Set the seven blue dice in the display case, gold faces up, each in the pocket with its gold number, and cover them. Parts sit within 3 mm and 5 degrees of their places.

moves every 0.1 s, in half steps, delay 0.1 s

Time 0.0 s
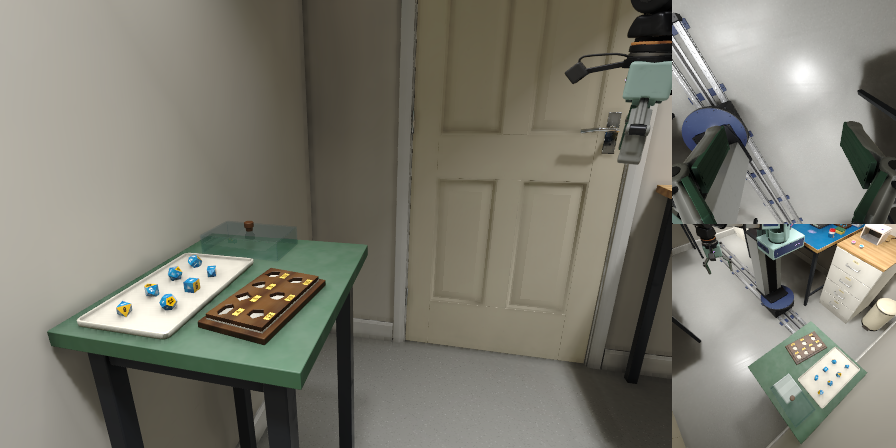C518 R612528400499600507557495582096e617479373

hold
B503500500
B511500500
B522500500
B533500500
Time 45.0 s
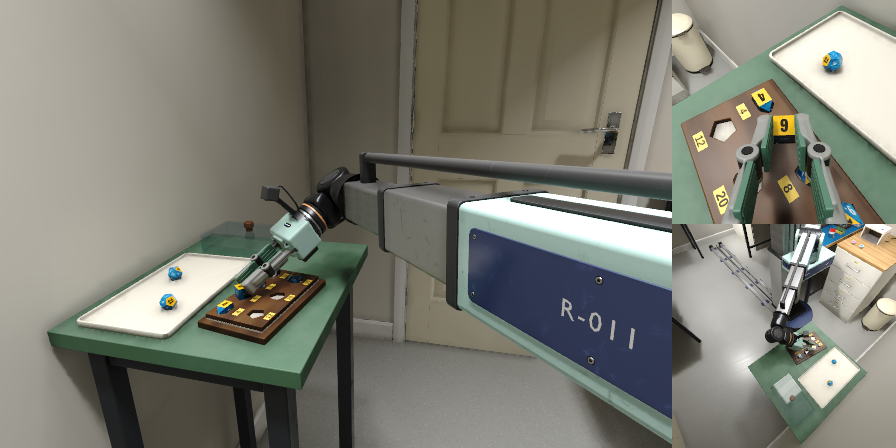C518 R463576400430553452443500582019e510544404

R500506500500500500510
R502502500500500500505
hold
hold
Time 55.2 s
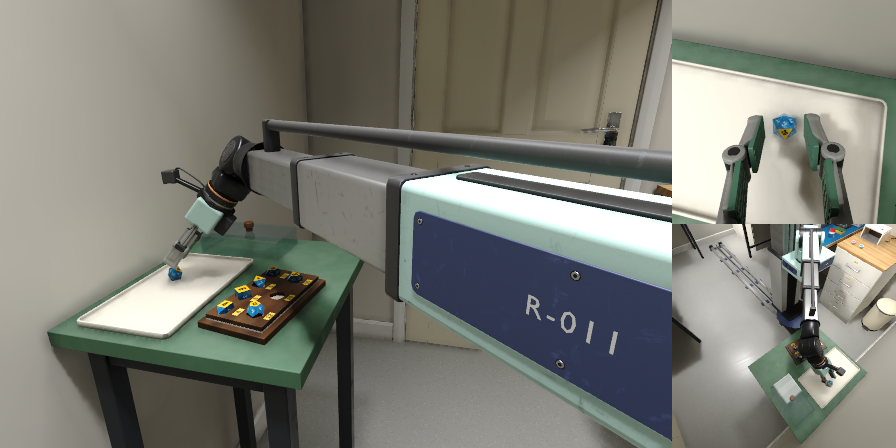C518 R424574425436577501502500600036e473530403

R492536499
R492532499
R494524501
R496518501
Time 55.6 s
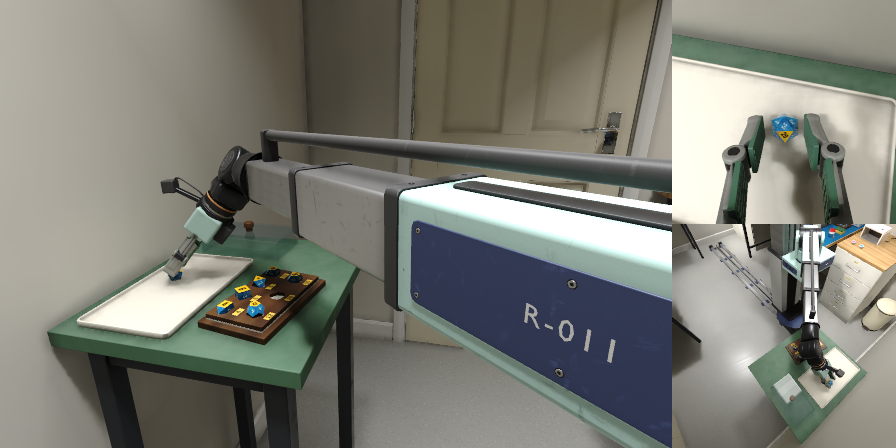C518 R423579425436577501502500600036e472535403

hold
R500504500500500500486
hold
hold
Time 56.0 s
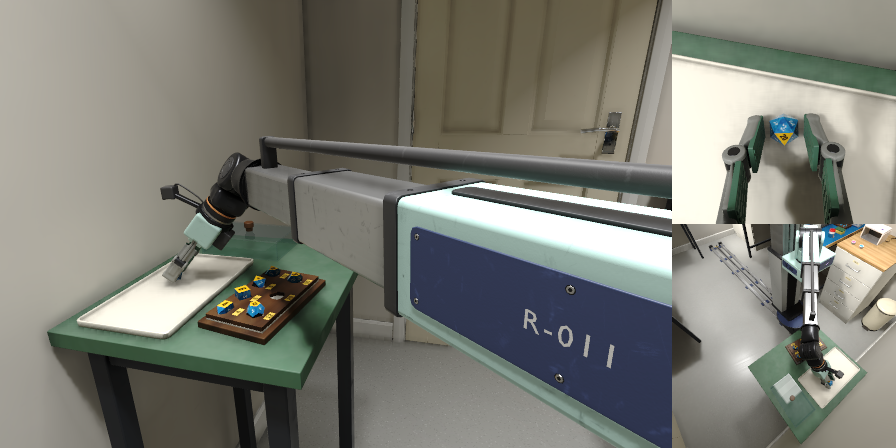C518 R422581425436577501502500600030e472536403

hold
R500498500
R500486500500500500495
R502472498502498498500
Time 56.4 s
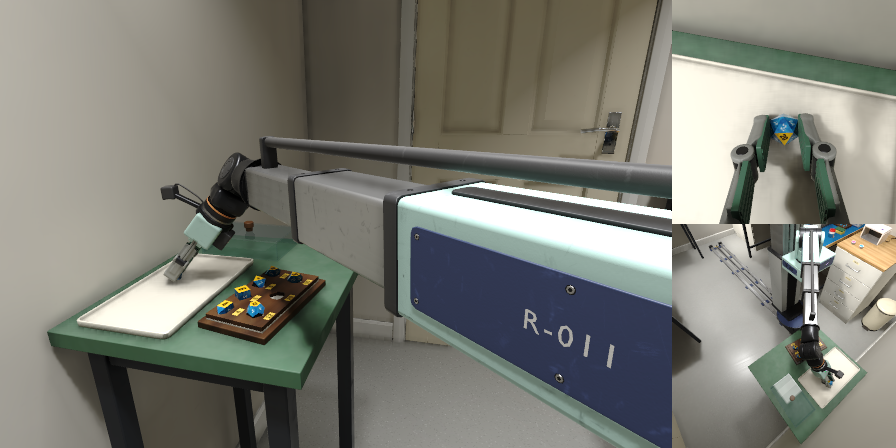C518 R422580425436577501502500600026e472536403

R515462491503494493500
R533458482504486487500
R561462467510472474500
R586464455514460463500
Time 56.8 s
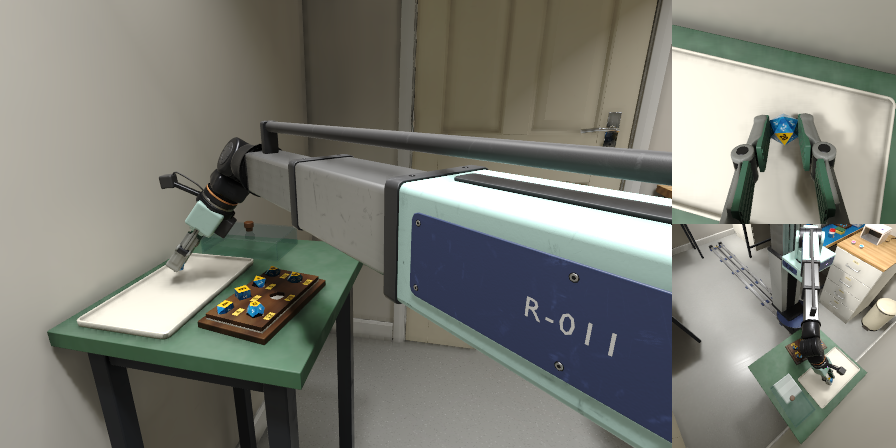C518 R427573423441581499494497600026e474527402

R604474444517454455500
R616480440516452453500
R621488437516452453500
R621494435517452455500
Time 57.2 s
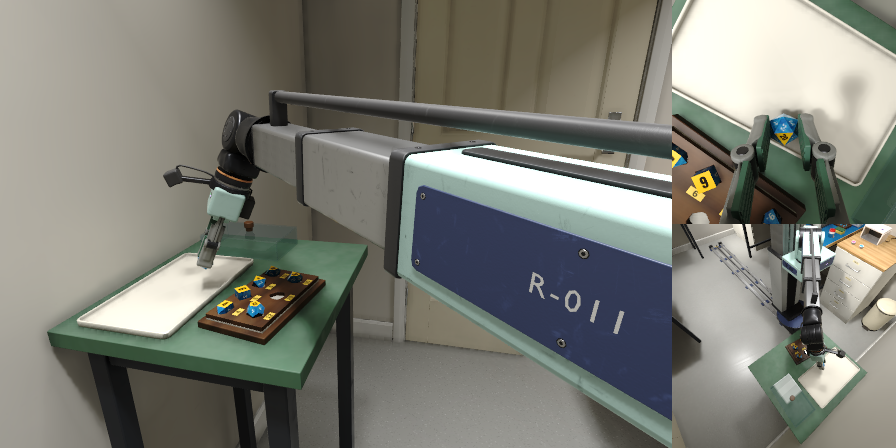C518 R446569413466594495466492594026e479518394

R619502435517452455500
R615506438516452453500
R602512444515458457500
R583518453512464463500
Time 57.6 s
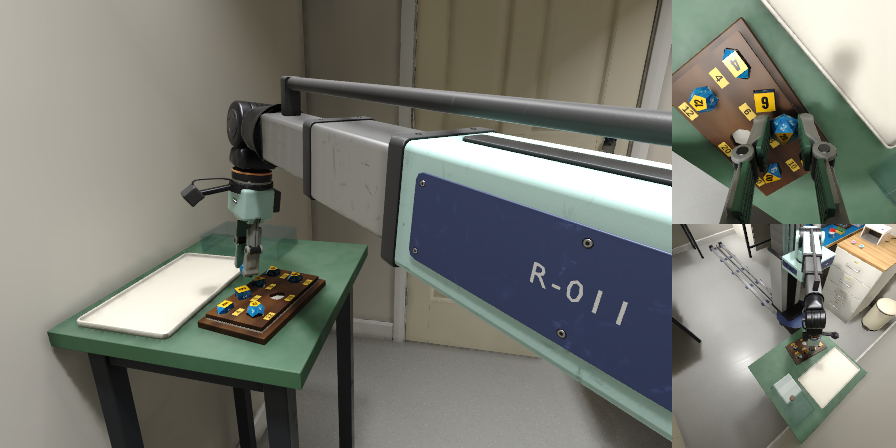C518 R466570402492600499440496580026e483516382

R557522468508478476500
R535522482
R517516493
hold
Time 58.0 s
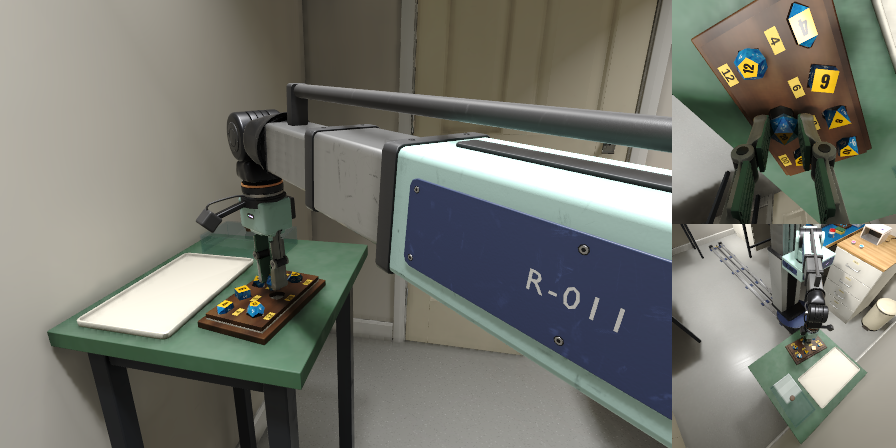C518 R474574398503600502432500574026e486519375

R502502500
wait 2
R500504500
R498508500
R498512500
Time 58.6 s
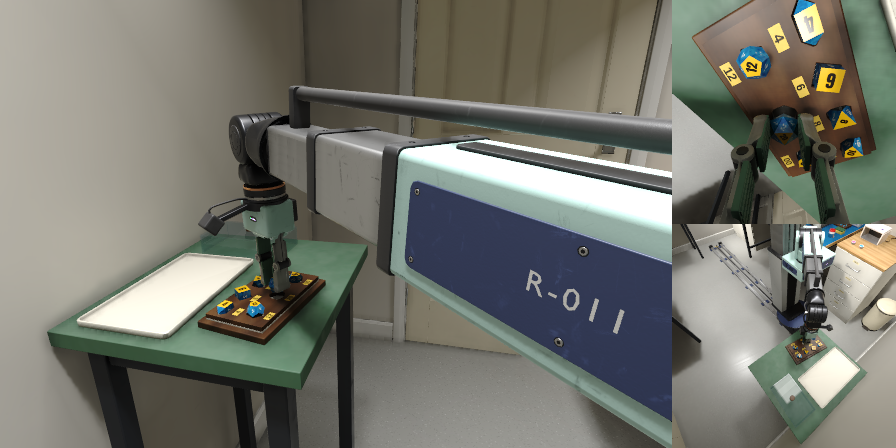C518 R474574398503600502432500574026e486519375

R498514500
R500514500
R500512500
R500508500
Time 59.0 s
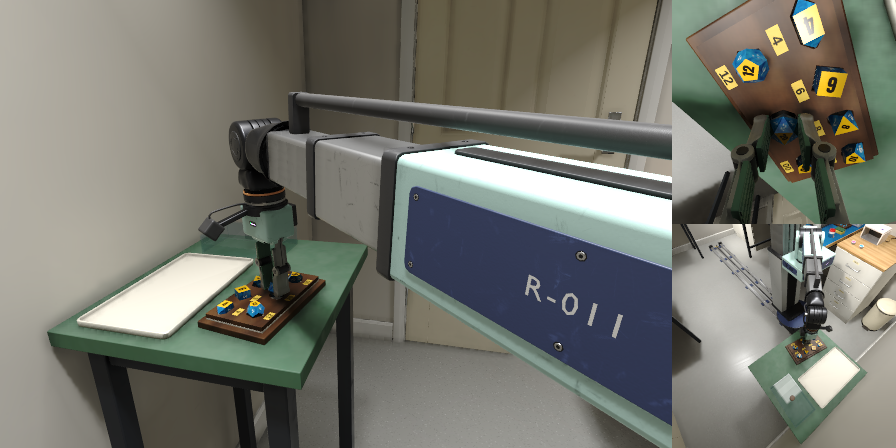C518 R474577398503600502432500574026e486521375

R500506500498500500510
R500504500498500500505
hold
hold
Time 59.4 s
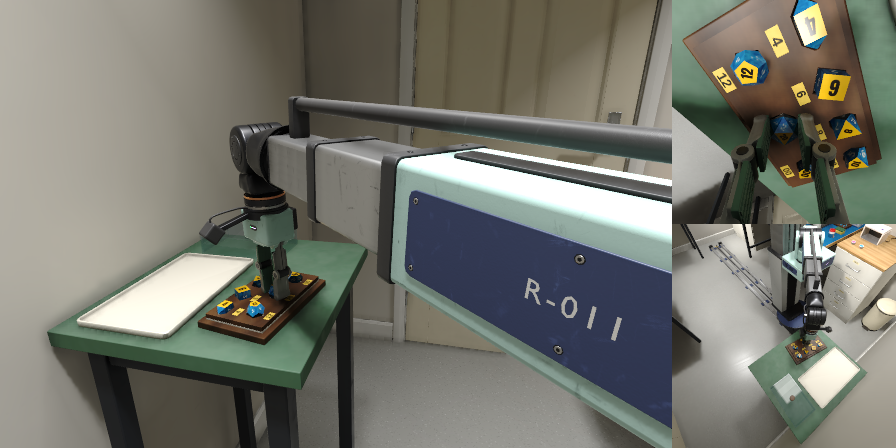C518 R474578398502600501432501574034e486522376

hold
hold
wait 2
R500480500
R498462502
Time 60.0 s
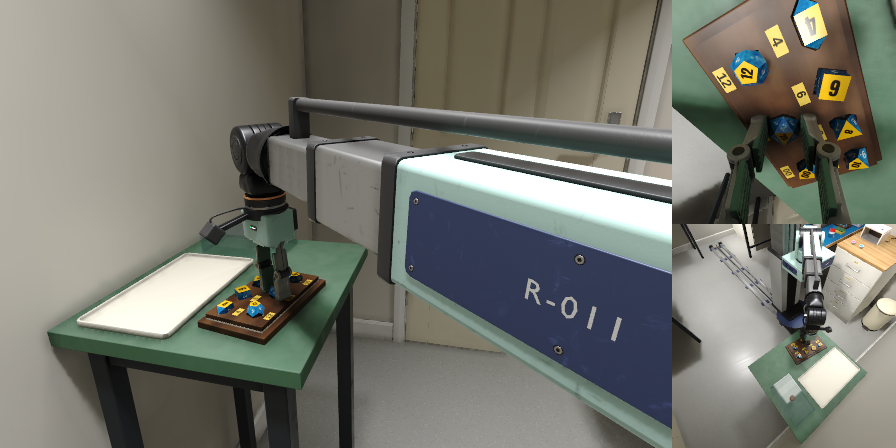C518 R474578398502600501432501574031e486521376

R493456517501508504500
R488462538500520512507
R480470564502542526500
R474472586502562538500
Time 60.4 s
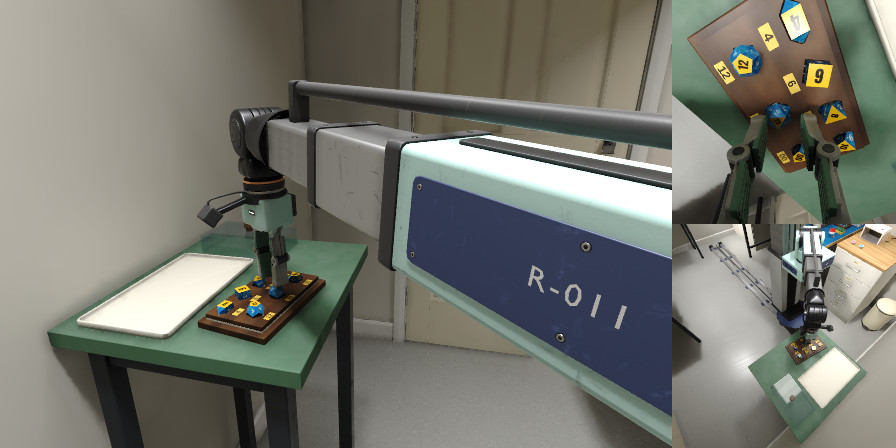C518 R472571402498600502438498578031e487515381

R465474605502578546500
R460474622502584550500
R458476633502586550500
R454478638502584550500
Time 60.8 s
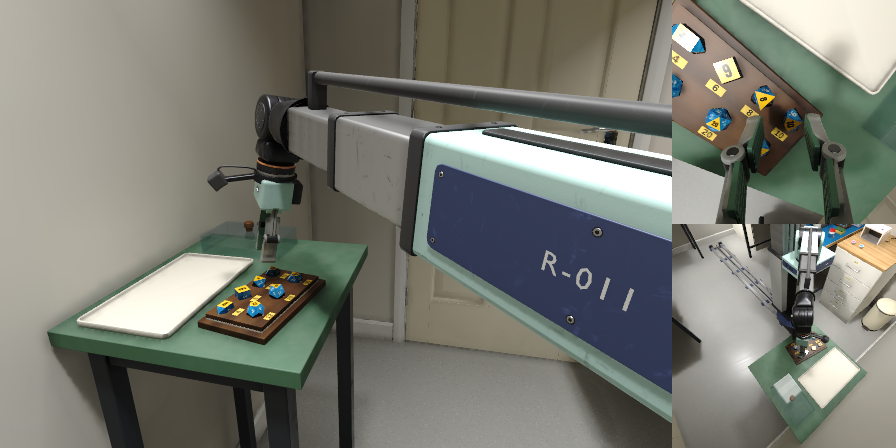C518 R466566420474596509481485597038e493514394

R455480640504584550500
R452484638504584550500
R455486631504586550500
R458490623504584550500
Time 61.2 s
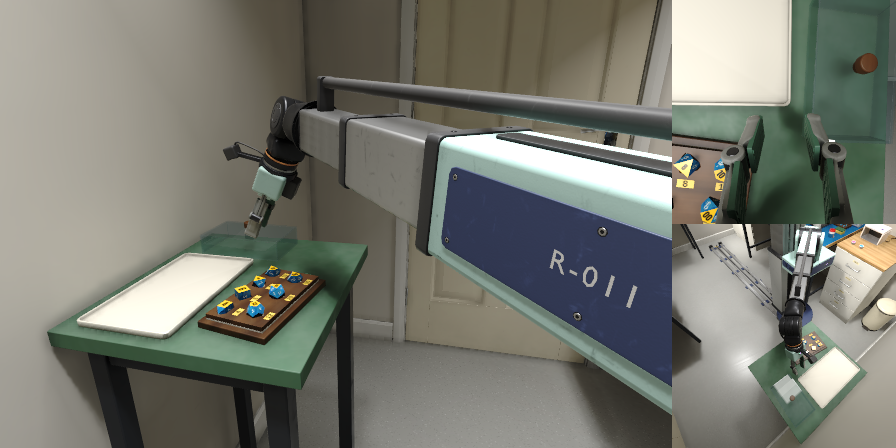C518 R458563444457585529535486593038e493517406

R464494601503572544500
R471498580504556536500
R477502557504536522500
R484506539
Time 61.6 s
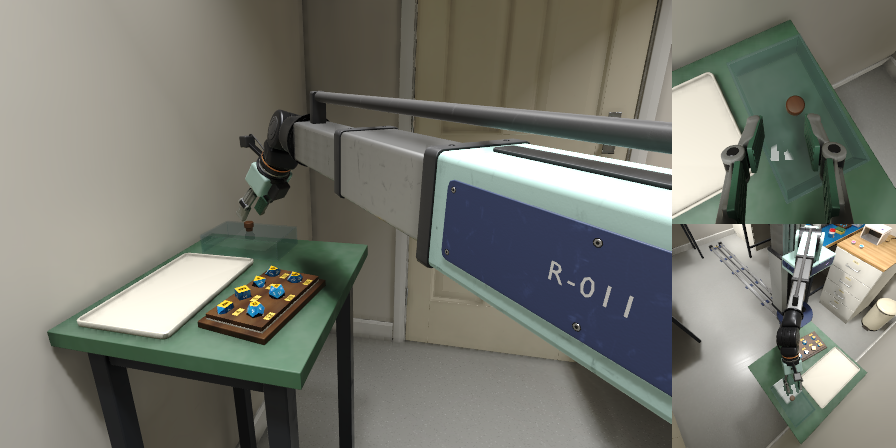C518 R453562461453573549571499571038e489522411

R492506522
hold
hold
R500500500
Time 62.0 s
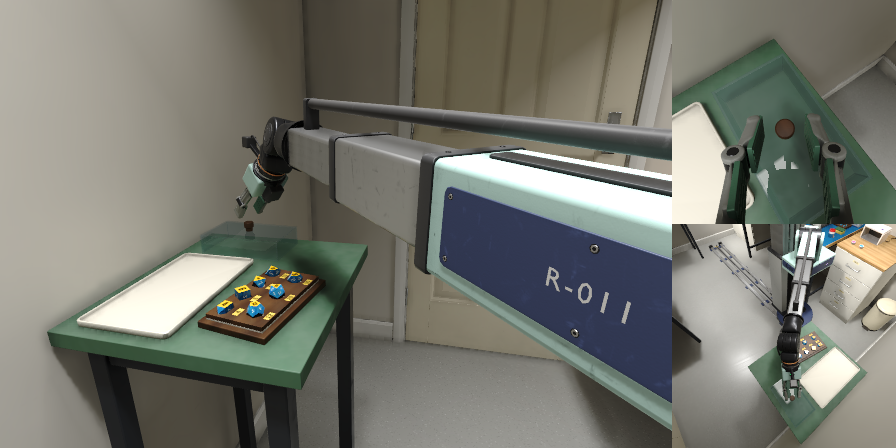C518 R451563465453572552574500567038e488523413

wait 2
R496520503
R493540507
R491548508
R493540507
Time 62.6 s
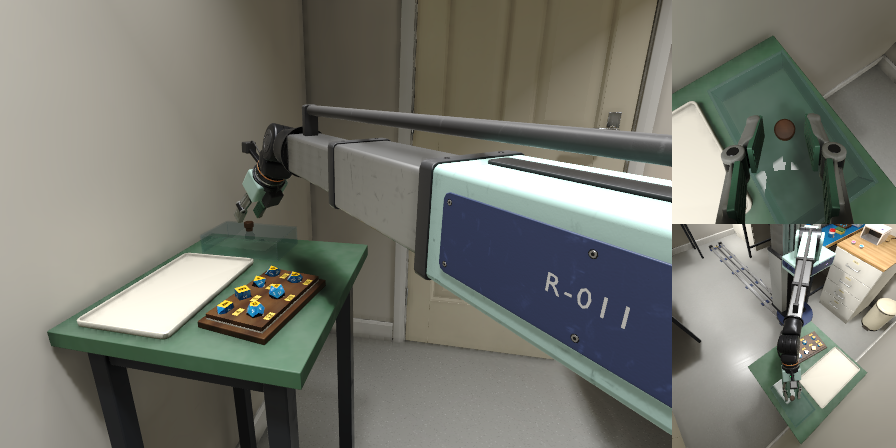C518 R450568466453572552574500567038e487527414

R497524505
R498516502
R498510502
R498504500500500500475
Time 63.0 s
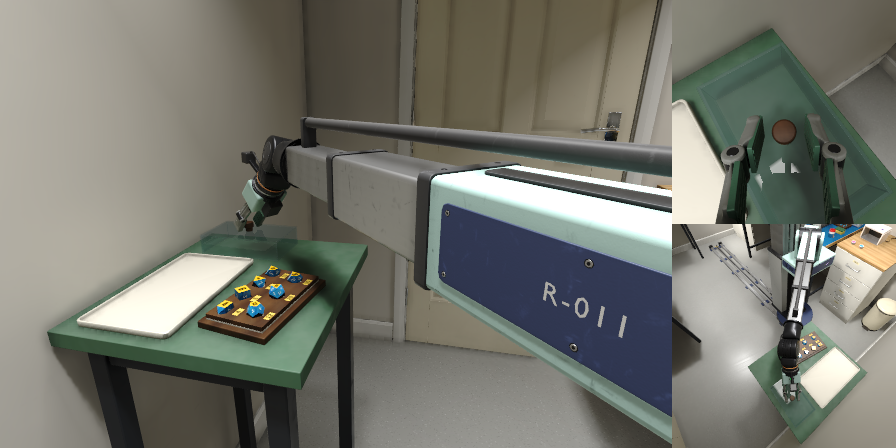C518 R450571467453572552574500567038e487530415

hold
R500500500
hold
R500498500
R500486500
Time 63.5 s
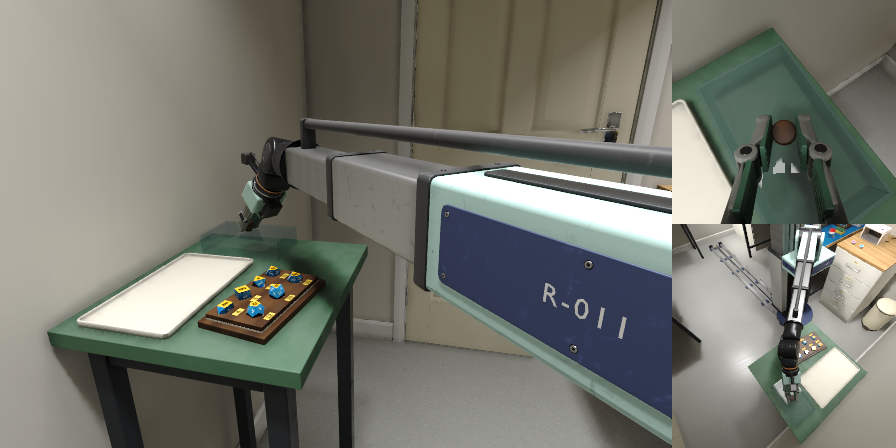C518 R449571467453572552574500567021e487530415

R502472498
R506462487500496500500
R509462472498488500500
R516466451498468500500
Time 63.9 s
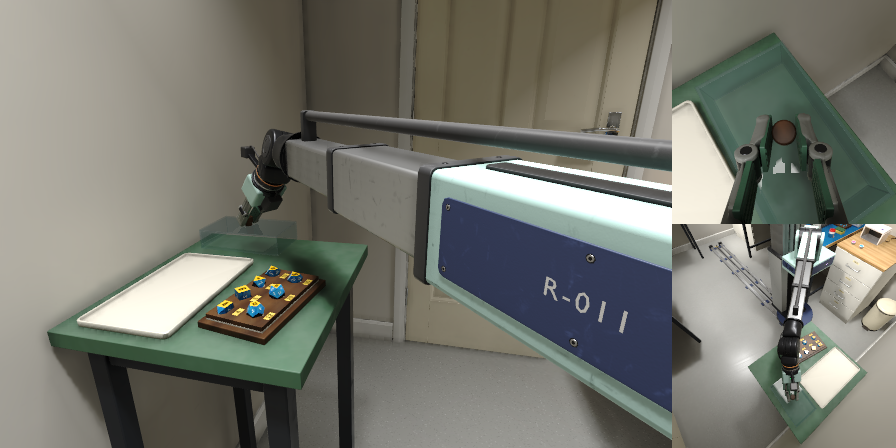C518 R450566465452572550572500569021e488526413

R521470434498446500500
R528474414498430500500
R532478399498424500500
R534482391498424500500
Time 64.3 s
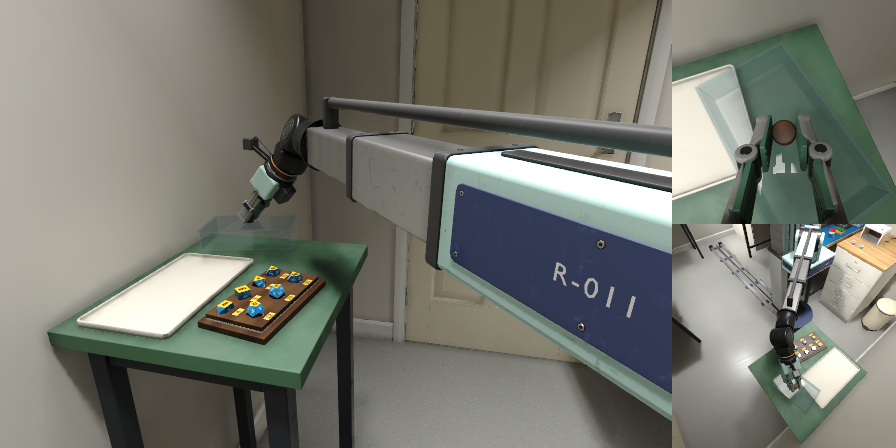C518 R455562451438573529544501590021e499521411

R535484385496428501500
R535488385496430501500
R535492385496430501500
R535498385498428500500
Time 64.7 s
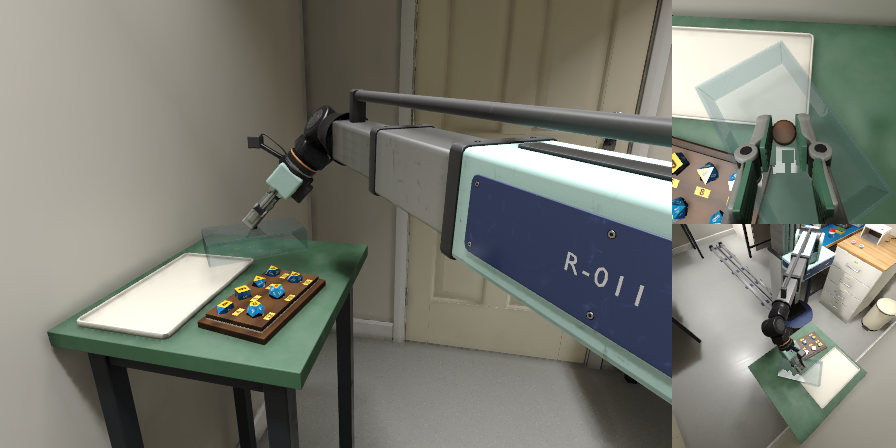C518 R460560432432573500503502600021e508520408

R536502386496428501500
R534504389496424501500
R531508395496424501500
R527512410496436501500
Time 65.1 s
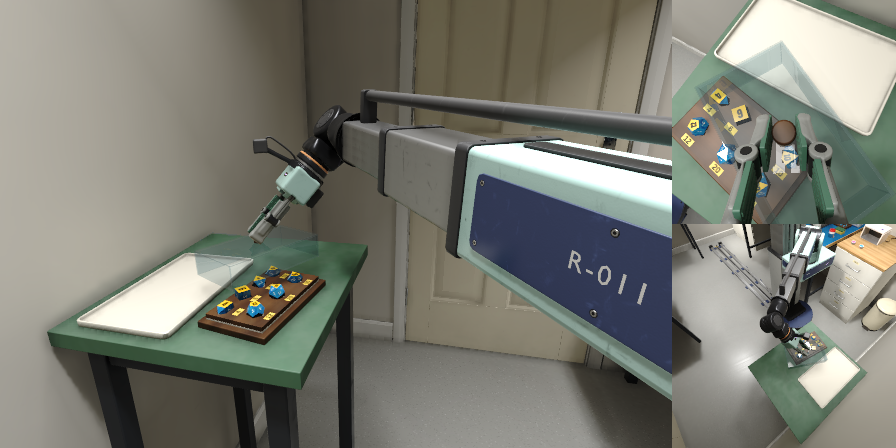C518 R466560413438572470460503592021e510520406

R522516427498454500500
R516518451498474498500
R509516470
R504512485
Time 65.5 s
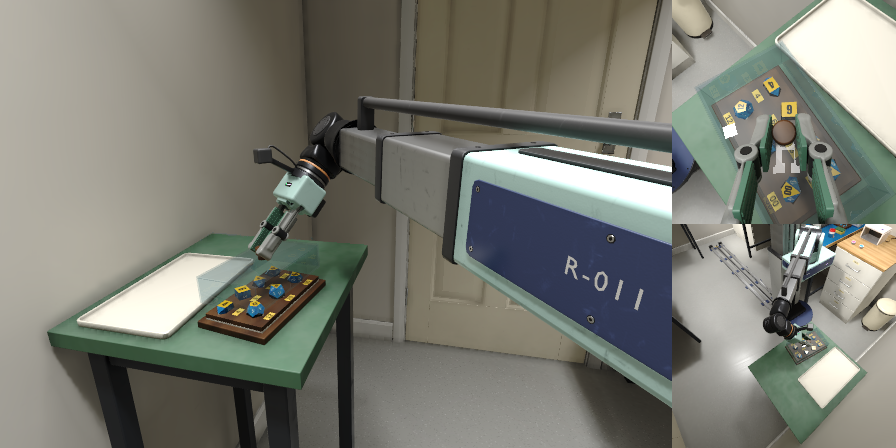C518 R469563403446572457442505581021e509523403

hold
hold
hold
hold
R500506500500500502500
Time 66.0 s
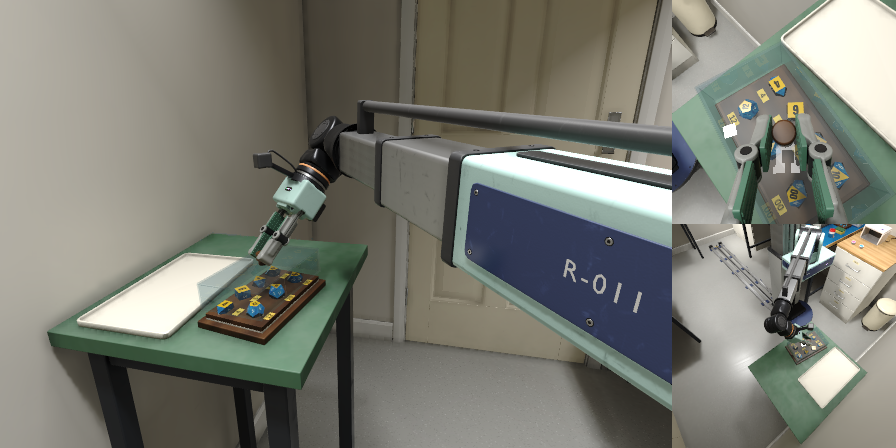C518 R470564402446572457442505581021e509524403

R502512500
R502514498
R503510495502500502500
R503508493505500503500
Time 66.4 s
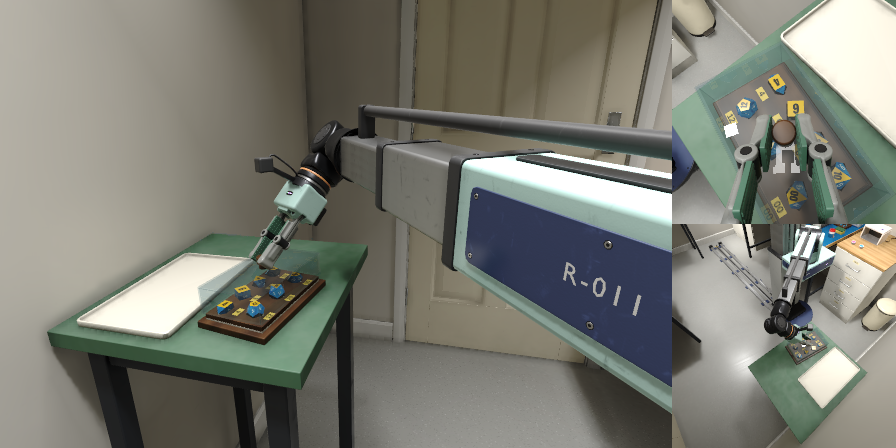C518 R470566401445572457442504581021e509526402

R503510495505500503500
R504510497505500503500
R502510500505500503500
hold
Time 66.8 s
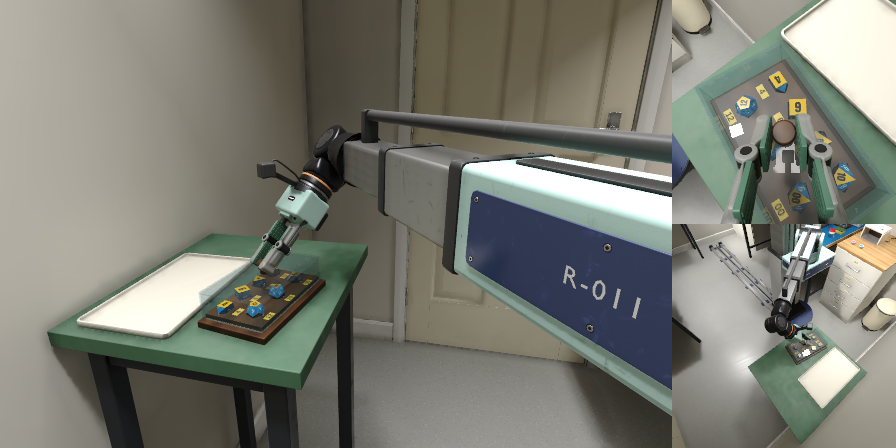C518 R470568401444572459442500581021e511527400

R500504500
R500502500
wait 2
R500502500500500500519
R500498500500500500534
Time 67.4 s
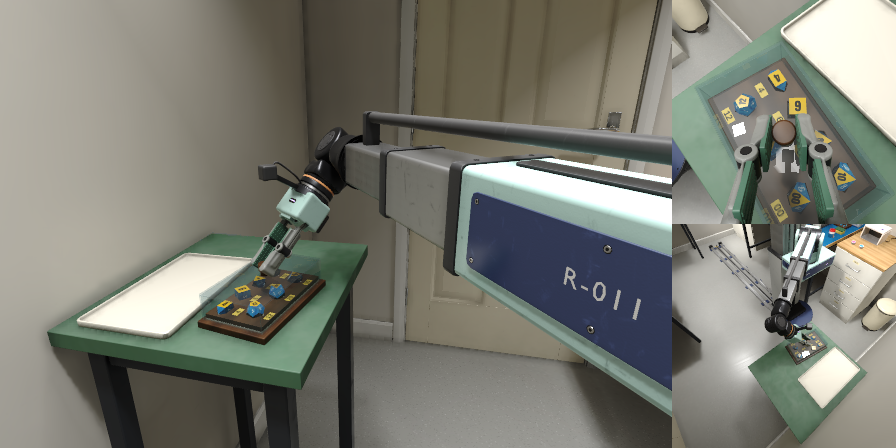C518 R470568401443572460442500581021e511528400

R500486500
R500468498500500500540
R505442491500500500540
R511424482500500500537
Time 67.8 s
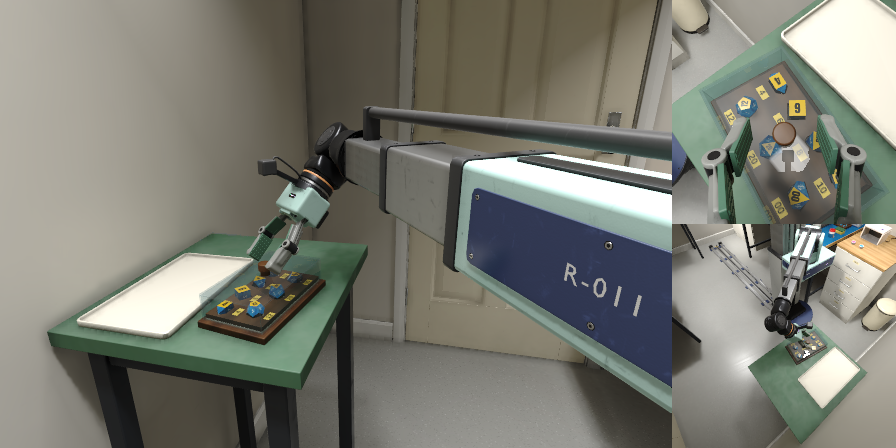C518 R470564400443572460442500581075e511524400

R522412464
R533410446
R540422434
R539438432
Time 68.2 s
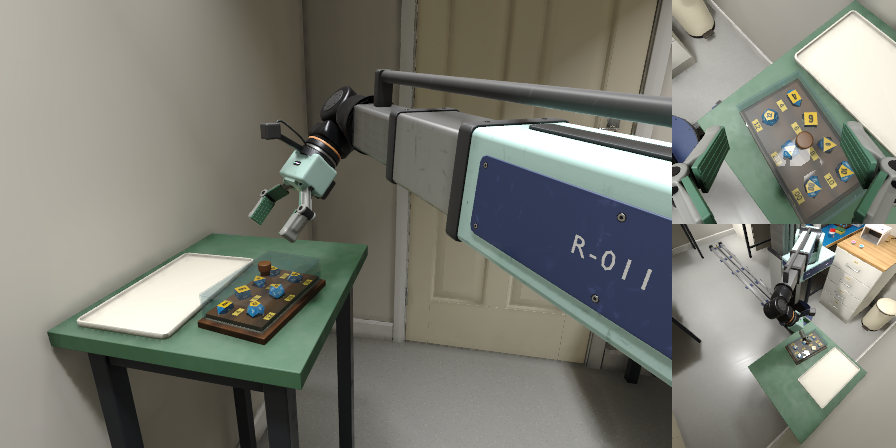C518 R475549393443572460442499581096e516511392

R531458446
R524474459
hold
R507496491
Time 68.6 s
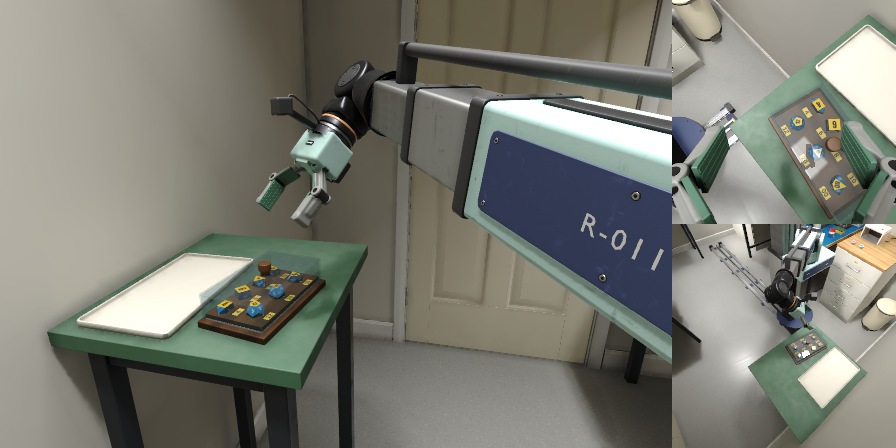C518 R480543385443572460442499581096e520506384

hold
hold
hold
hold
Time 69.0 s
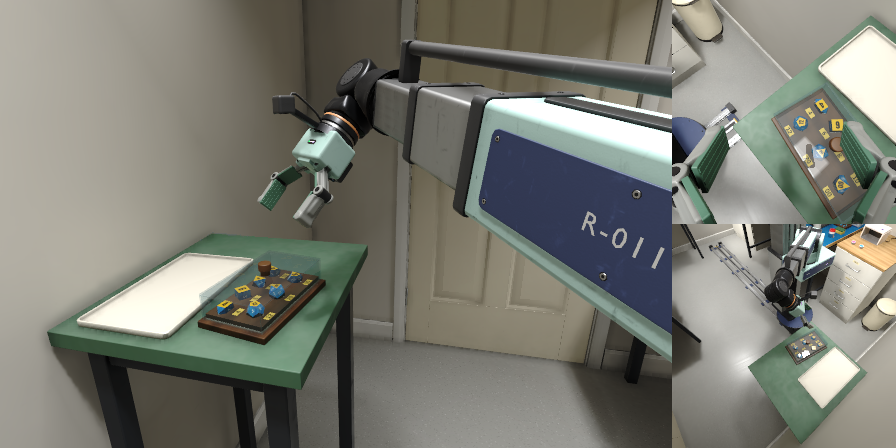C518 R480543384443572460442500581096e520506384

hold
hold
hold
hold
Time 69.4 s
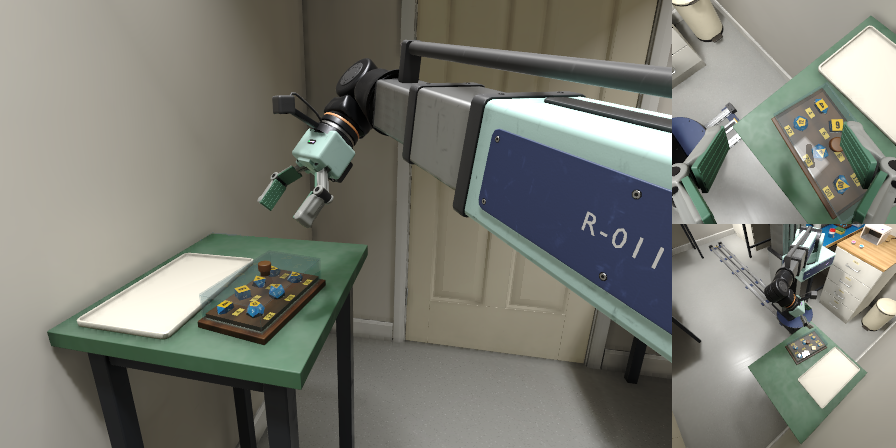C518 R480543384443572460442500581096e520506384

done
